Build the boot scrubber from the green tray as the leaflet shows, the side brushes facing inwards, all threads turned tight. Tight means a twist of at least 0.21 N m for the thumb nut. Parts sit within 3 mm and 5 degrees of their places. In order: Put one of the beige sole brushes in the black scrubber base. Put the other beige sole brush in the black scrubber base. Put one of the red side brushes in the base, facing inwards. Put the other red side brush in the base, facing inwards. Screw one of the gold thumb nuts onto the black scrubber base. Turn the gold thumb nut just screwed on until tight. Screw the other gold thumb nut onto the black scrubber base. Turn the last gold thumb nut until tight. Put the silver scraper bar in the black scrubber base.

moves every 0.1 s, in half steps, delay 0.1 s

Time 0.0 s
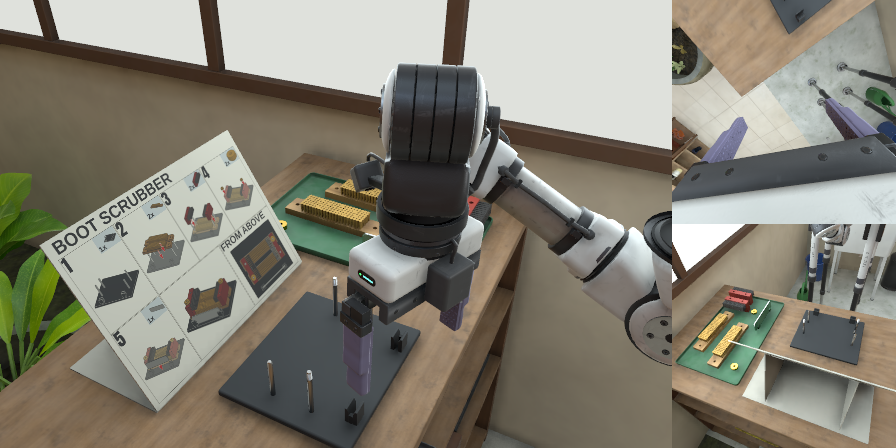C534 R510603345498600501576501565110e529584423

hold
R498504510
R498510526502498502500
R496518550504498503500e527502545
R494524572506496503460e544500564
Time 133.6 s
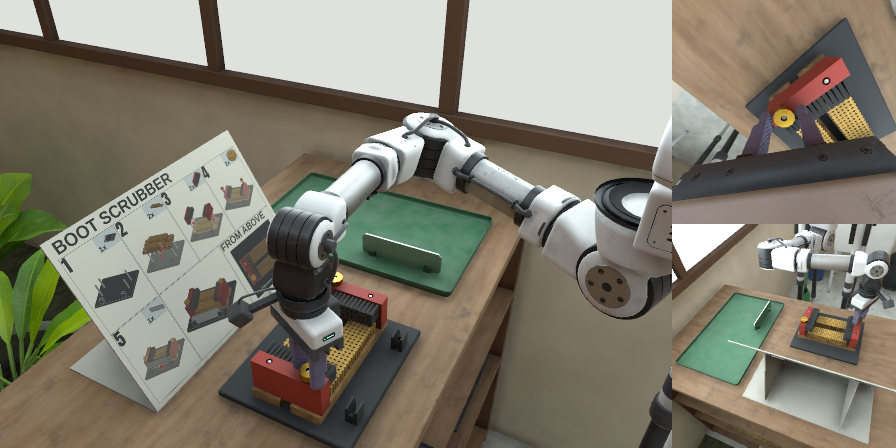C534 R484662392501600500435501576036e530611469

R500500500500394502500
R500500502500394500500
R500500500500392500500
R500500500500392500500
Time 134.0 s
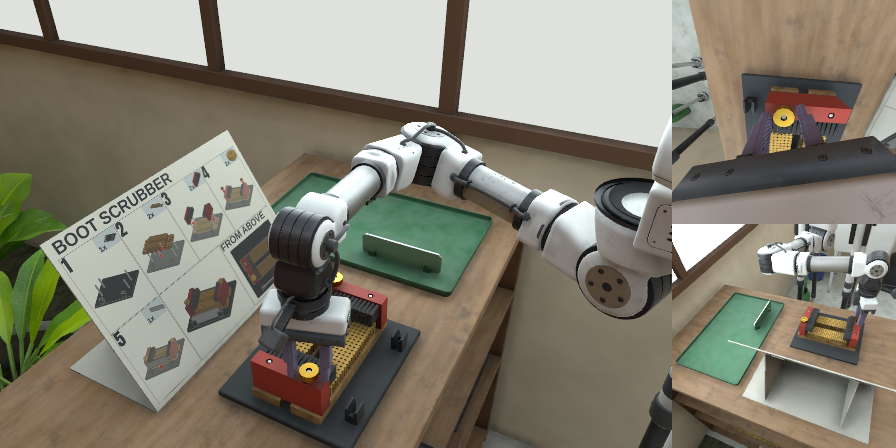C534 R484662392500600499400500508036e530615469

R500500500502392500500e500498500
R500500500502394500500e502488500
R500500500500394500500
R500500500500392500500
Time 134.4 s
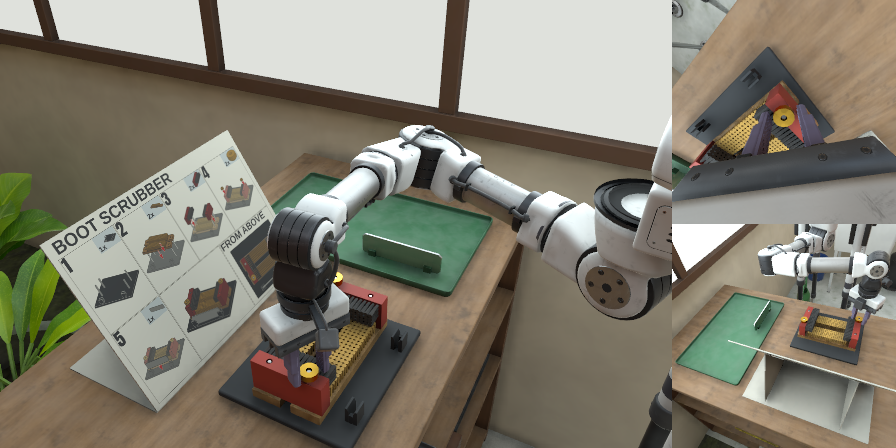C534 R484663392500600500424500435036e529616469

R500500500500392500500
R500500498500392500500e500496500
R500500500500392500500e504480501
R500500500500392500500
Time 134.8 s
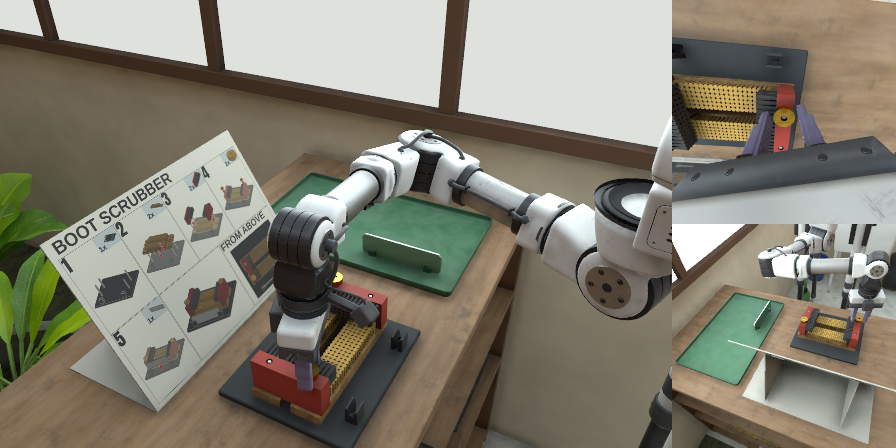C534 R484663392501600500492500400036e529617469

R500500500500400500500
R500500500500438500500
R500500500500476500500
hold
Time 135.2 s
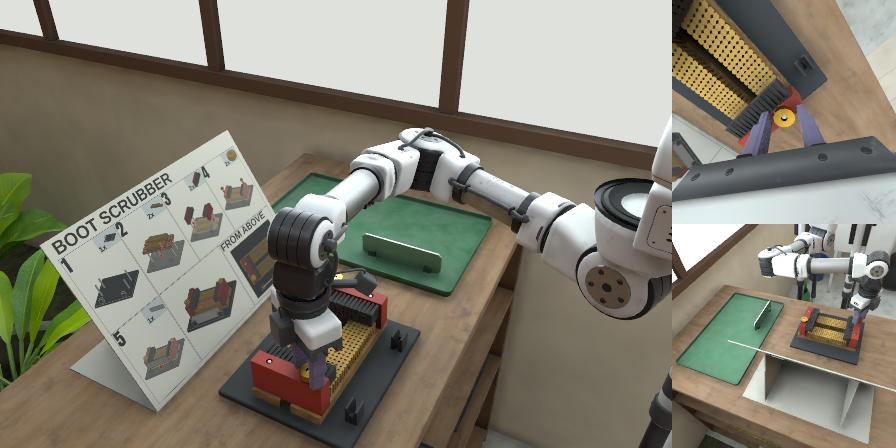C534 R484663392501600500555499416036e529617469

R500500500500500500464
hold
hold
hold
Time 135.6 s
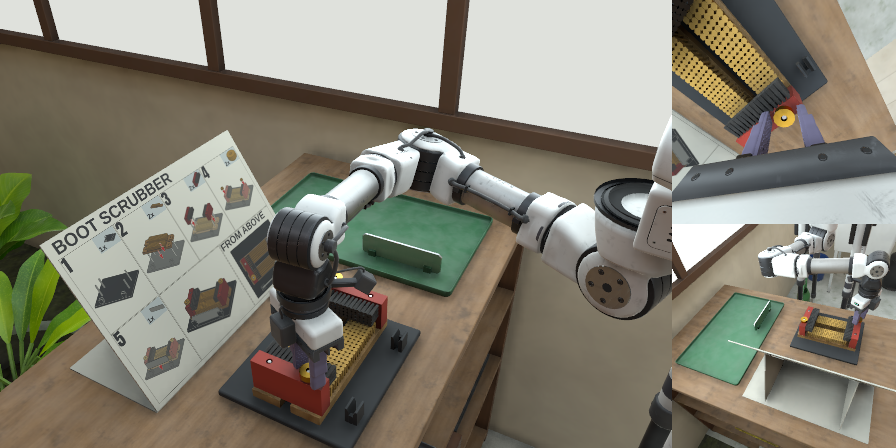C534 R484663392501600500556499417030e529617469

hold
hold
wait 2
R500500500500544500500
R500500500500588500500
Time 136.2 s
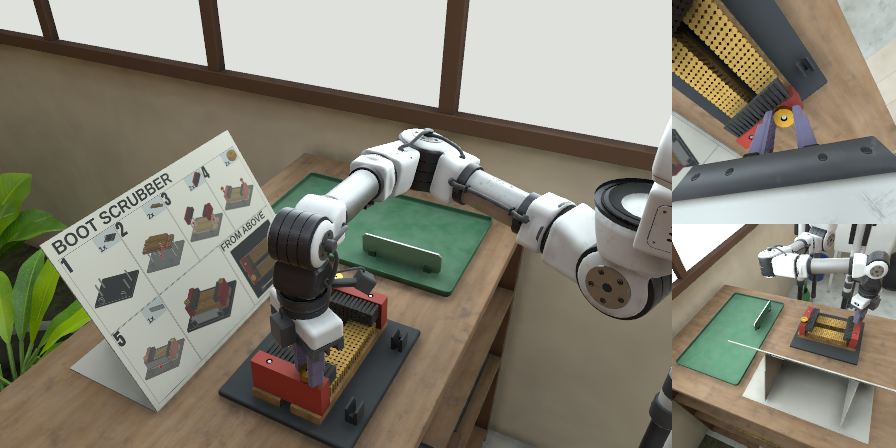C534 R484663392501600500554499416025e529617469

R500500500500606500500
R500500500500606500500
R500500500500608500500
R500500500500608500500
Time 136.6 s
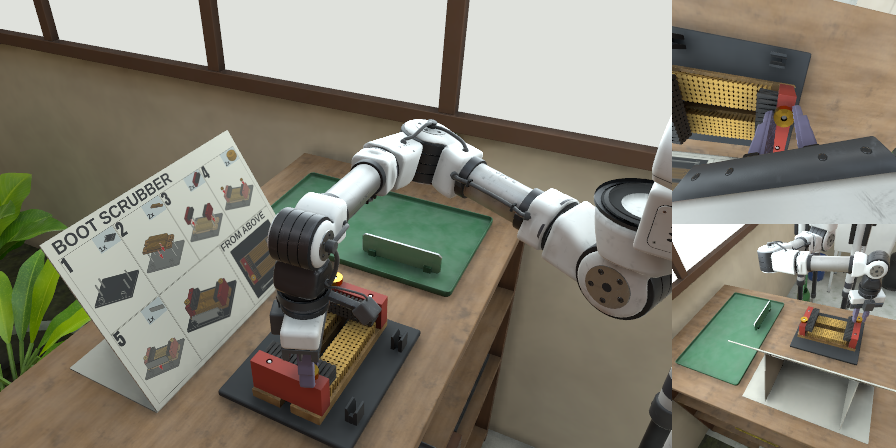C534 R484663392501600500481500402025e530613469

R500500500500608500500
R500500500500608500500
R500500500500608500500
R500500500500608500500
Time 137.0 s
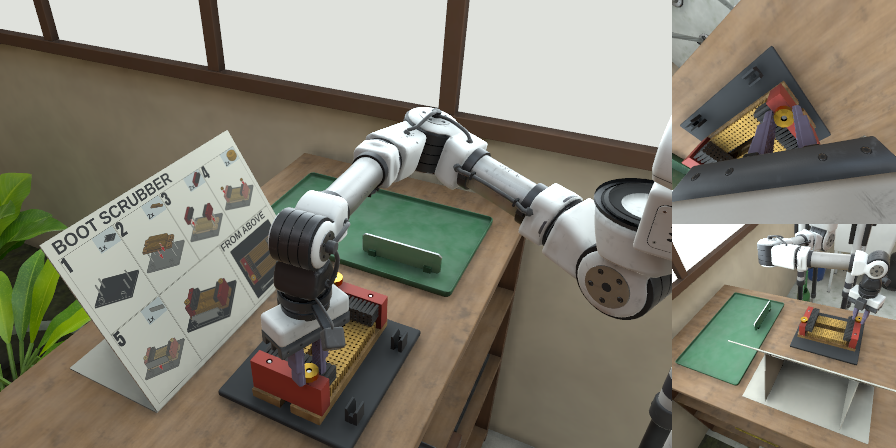C534 R484663392500600500417500445025e531608469

R500500500500606500500
R500500500498606500500
R500500500498608500500
R500500500500608500500
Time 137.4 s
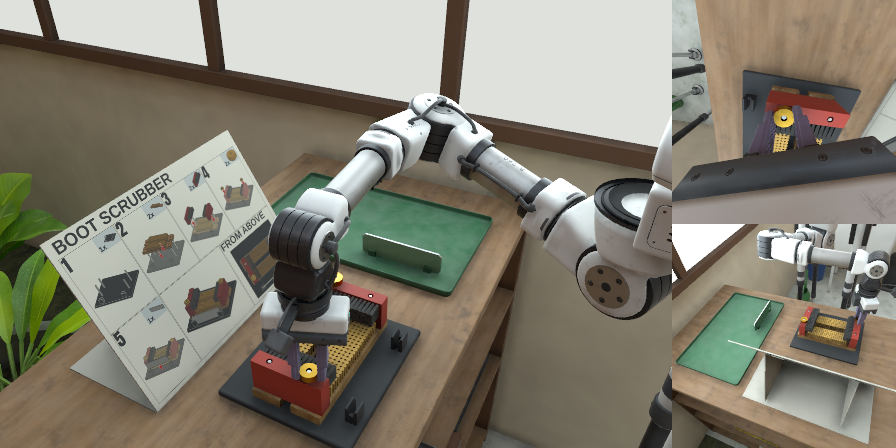C534 R484663392500600500402500520025e533602468

R500500500500608500500
R500500500498608500500e505484497
R500500500498608500500e498508502
R500500500498606500500
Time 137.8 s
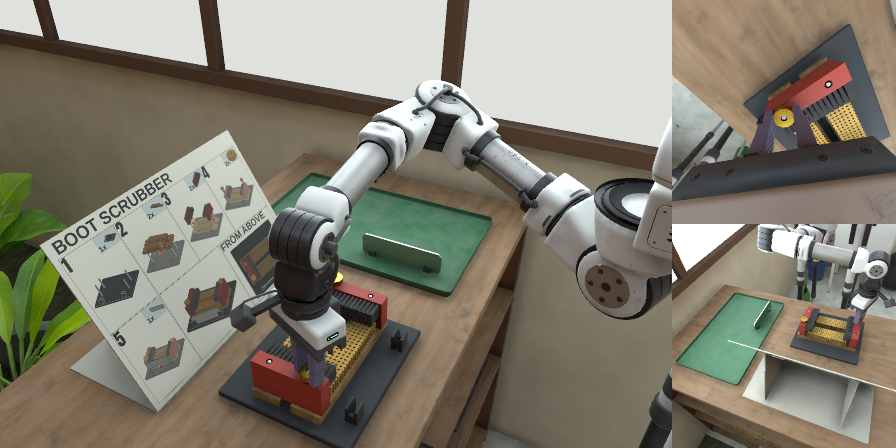C534 R484663392500600500445500584025e534597467

R500500500498606500500e500506502
R500500500498608500500e497514504
R500500500498608500500
R500500500498608500500e500500500
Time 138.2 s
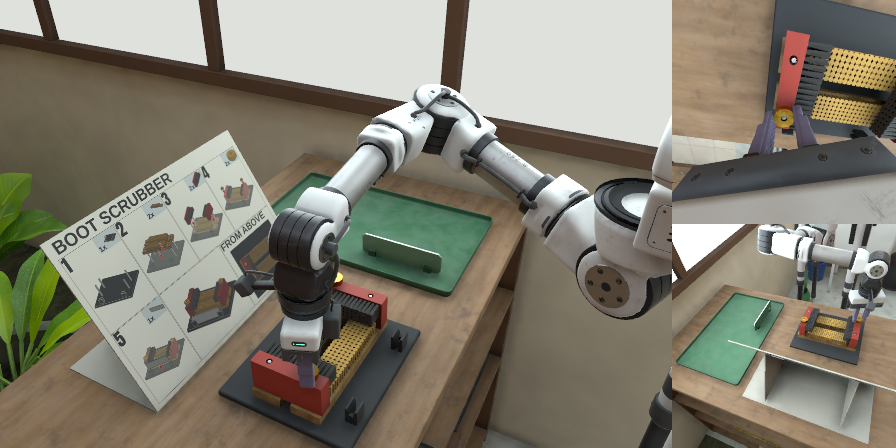C534 R484663392500600500520500598025e533598467

R500500500498608500500e500506502
R500500500498608500500
R500500500498608500500e500506502
R500500500498608500500e499510504
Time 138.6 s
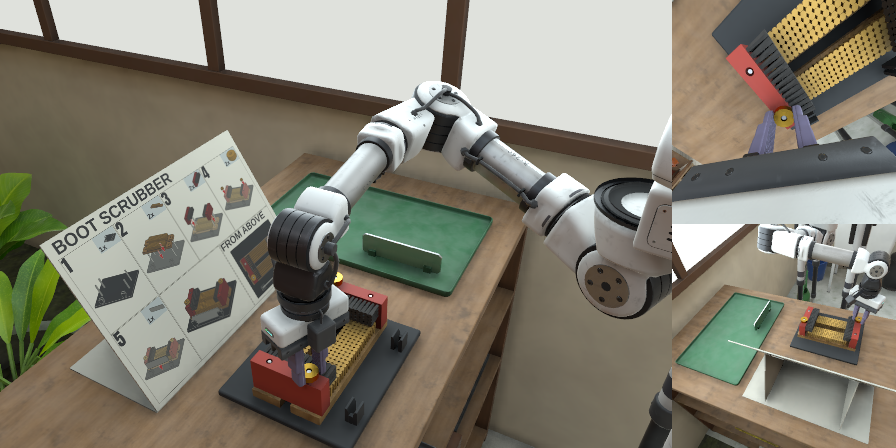C534 R484663392501600500583499555025e534597467

R500500500498608500500
R500500500498600500511
R500500500500564500500
hold
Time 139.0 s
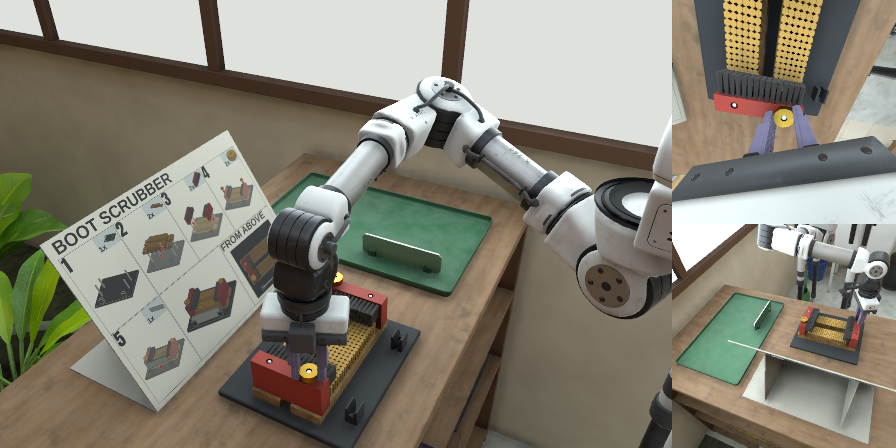C534 R484663392501600500599499485025e534595467

hold
R500500500500492500500
R500500500500456500500
R500500500500418500500e492532509
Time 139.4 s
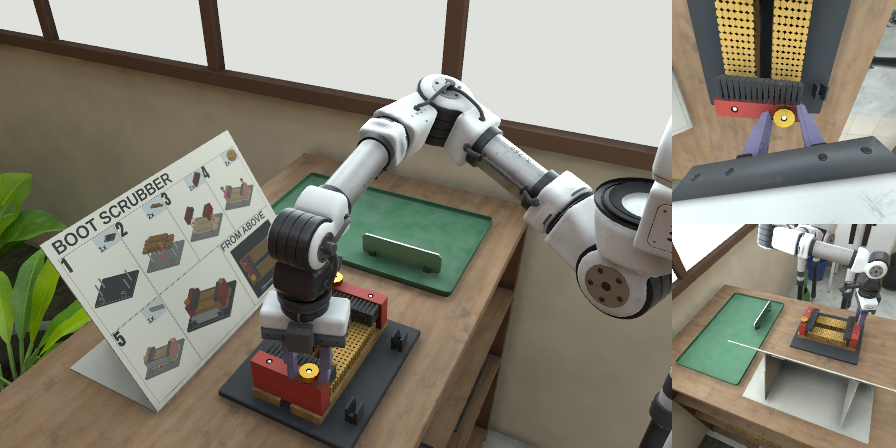C534 R484663392501600500599499486036e534594466

R500500500500398500500
R500500500500392500500
R500500500500392502500
R500500500500392502500
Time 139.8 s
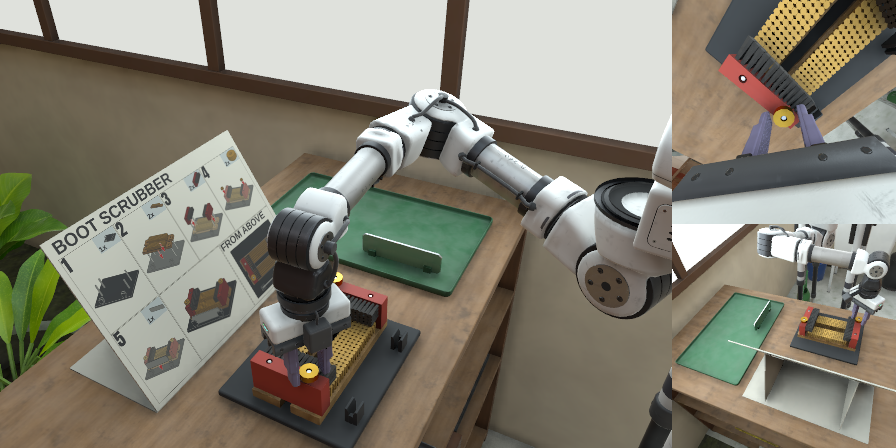C534 R484663392501600500582499557036e533601468

R500500500500392500500
R500500500502392500500
R500500500500394500500e492530501
R500502500500394500500
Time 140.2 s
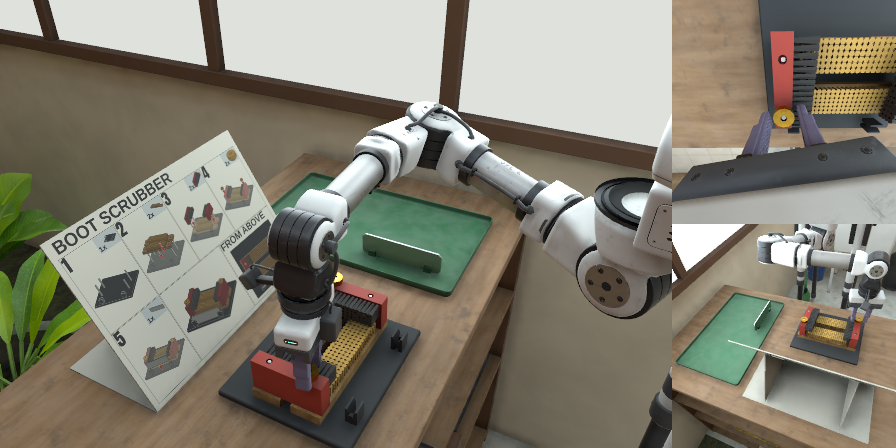C534 R484663392500600500518500598036e532606469

R500502500500394500500
R500500500500392500500
R500500500500392500500
R500500500500392502500
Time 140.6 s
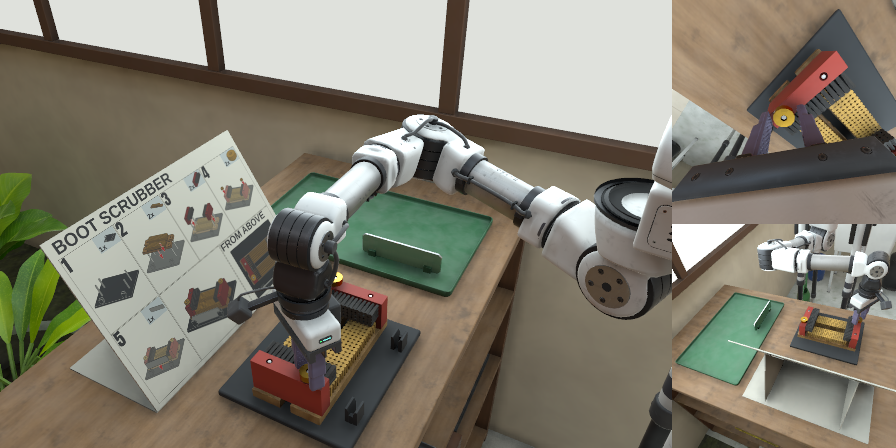C534 R484663392501600500443501582036e530611469

R500500500500394502500
R500500500500400500500e494526499
R500500500500436500500
R500500500500476500500
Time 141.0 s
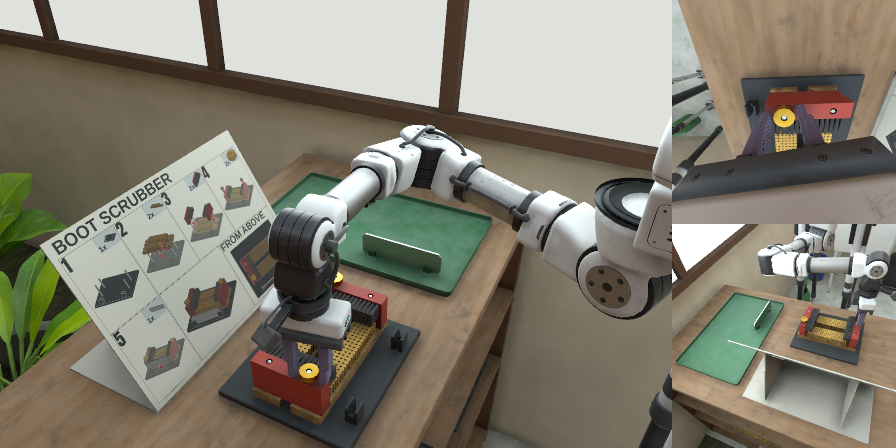C534 R484663392501600499403501523036e530616469

R500500500
R500500500500500500464
hold
hold
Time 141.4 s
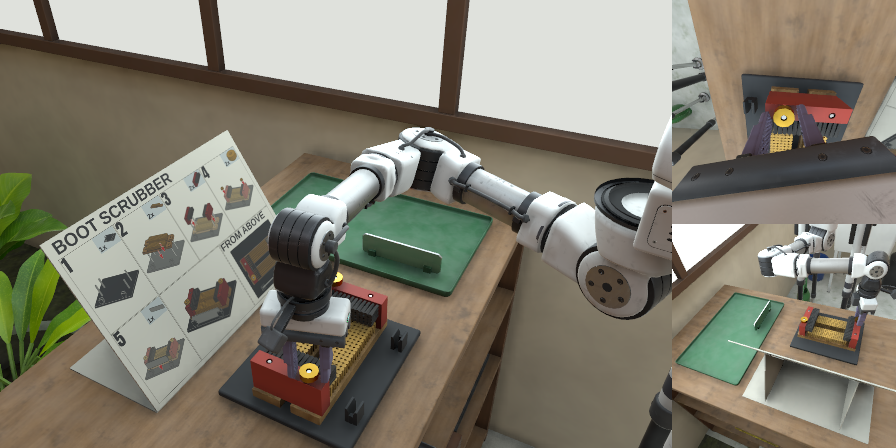C534 R484663392501600499402501519036e529617469

hold
hold
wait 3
R500500500500538500500
R500500500500574500500
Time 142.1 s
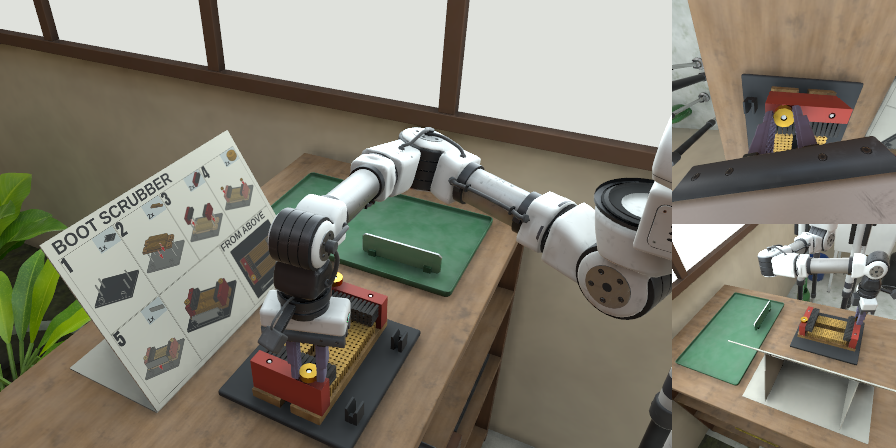C534 R484663392501600499402501519025e529617469

R500500500500590500500
R500500500500592500500
R500500500500592500500
R498500500500592500500
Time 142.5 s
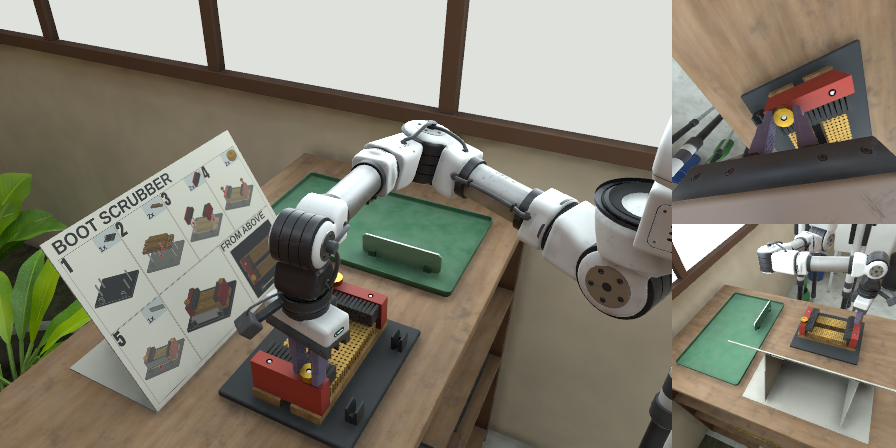C534 R484663392500600500429500571025e530613469

R498500500500592498500
R498500500500594500500e502486498
R500500500500596500500
R500500500500590500500
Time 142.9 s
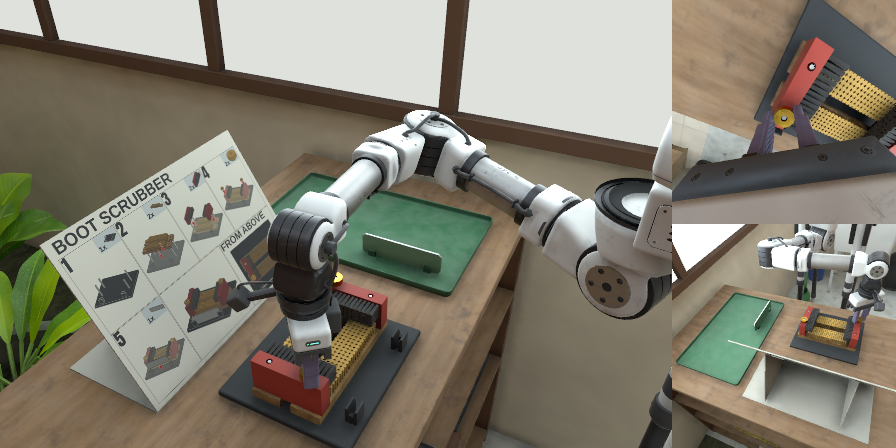C534 R484663392501600500487500599027e531609469

R500500500500558500500
hold
hold
hold
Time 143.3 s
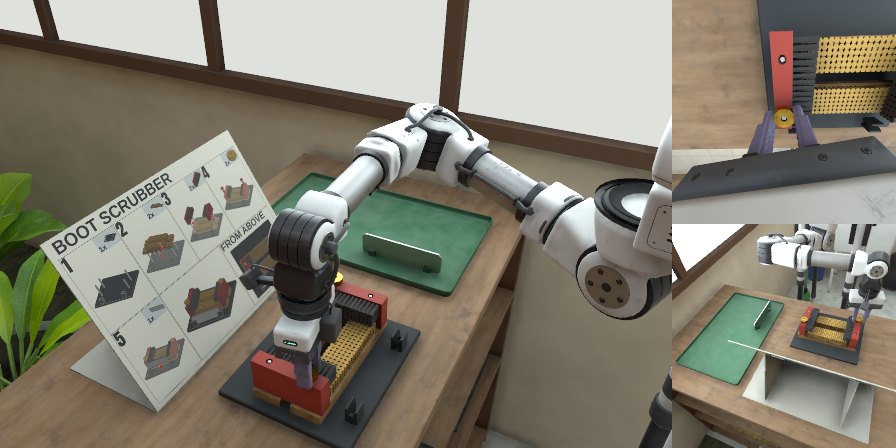C534 R484663392500600500529500596026e532607469

R500500500500532500500
R500500500500562500500
R500500500498574500500
R500500500498580500500
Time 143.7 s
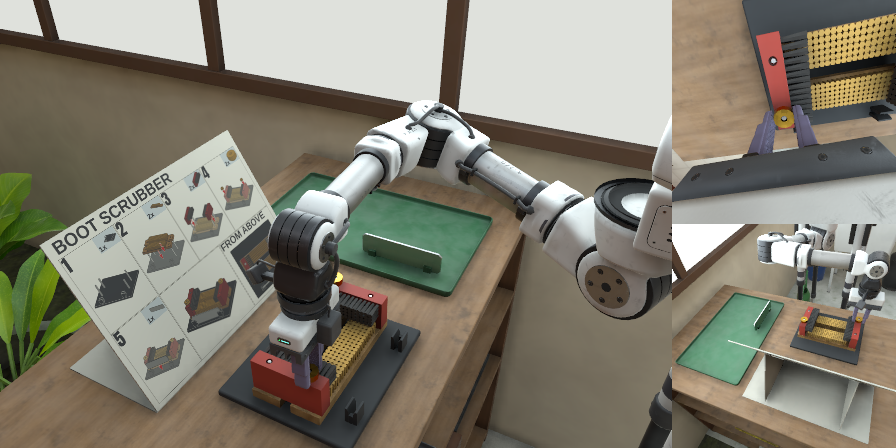C534 R484663392500600500548500588026e532605469

R500500500500580500500e503484496
R500500500500574498500
R500500500500546500500
R500500500500518500500
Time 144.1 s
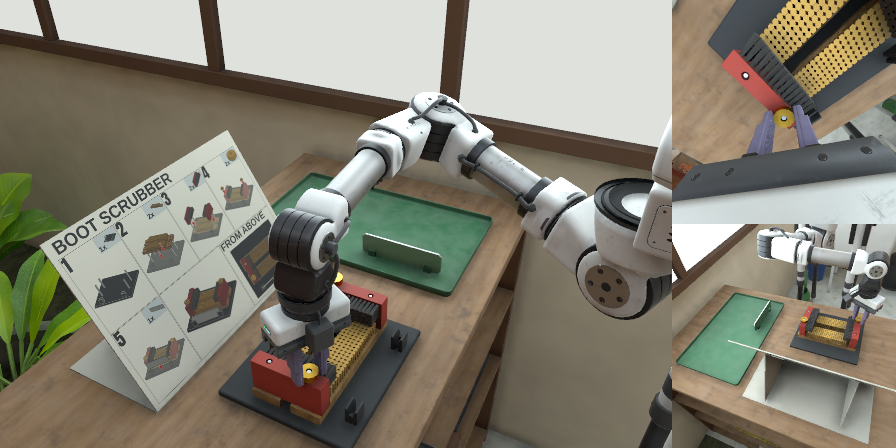C534 R484663392501600500587500549027e533601468

hold
hold
R500500500500498500513
hold
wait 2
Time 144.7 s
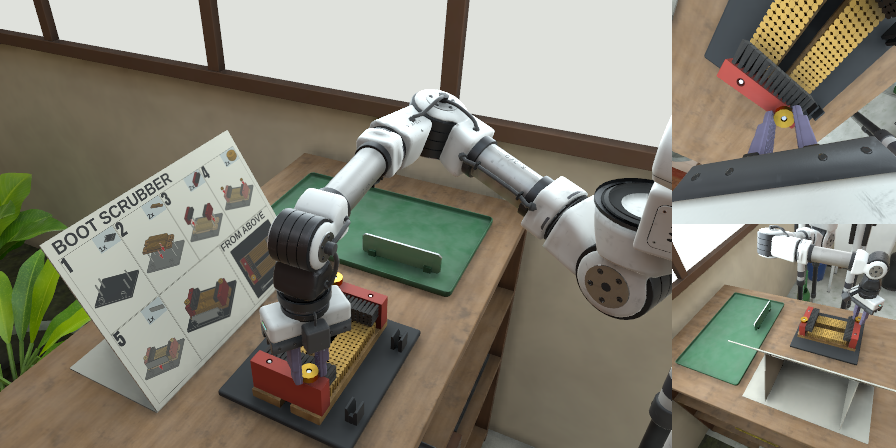C534 R484663392501600500591500542025e533601468

hold
hold
R500496500
R503482505
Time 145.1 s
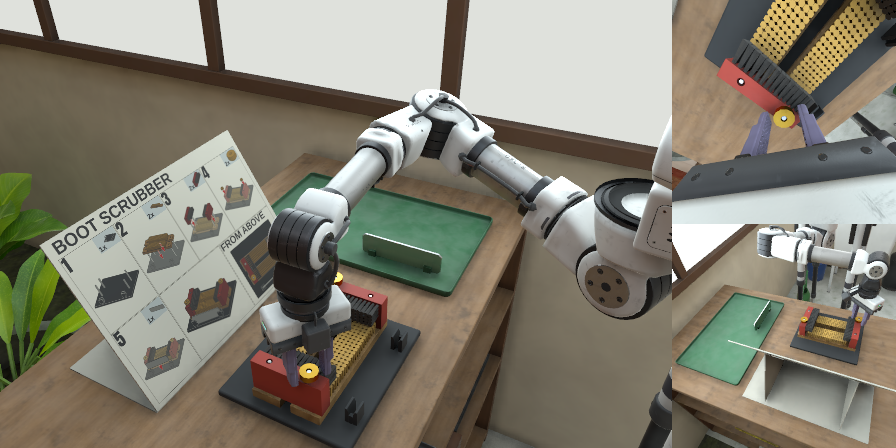C534 R484663392501600500591500542038e533601468

R508468514
R520460538504496503500
R534460565510490504486
R544468587513484506500
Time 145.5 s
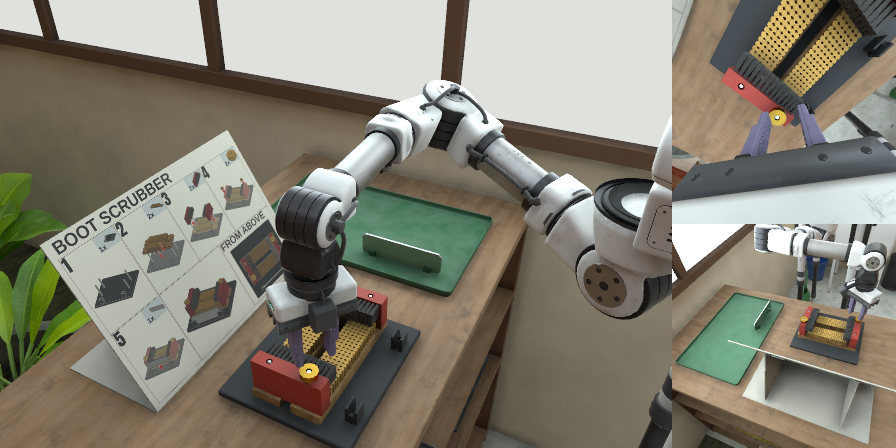C534 R487656398499600502590500544038e537598470

R548478598515480509500
R550490602517480509500e594498553
R552498602517482509500e599506549
R552502602517482509500e608512547
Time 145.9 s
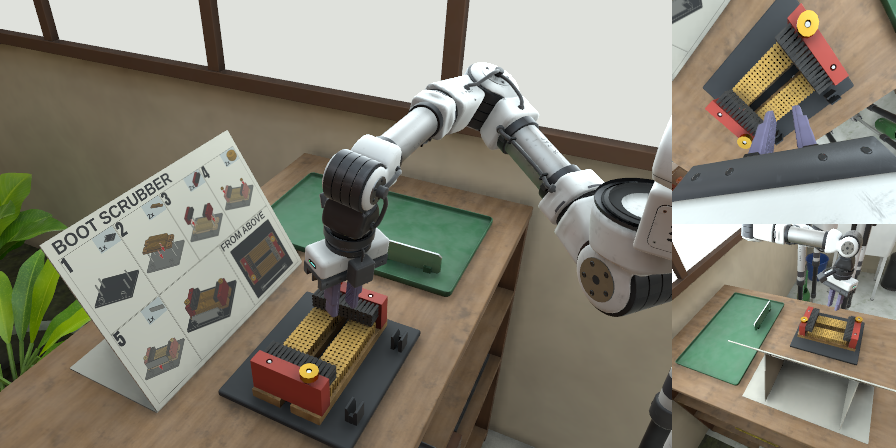C534 R497652418492599511583500556024e555595481

R550504602516480511500
R550508602516480511500
R550512600514482511500
R550512600514482513500
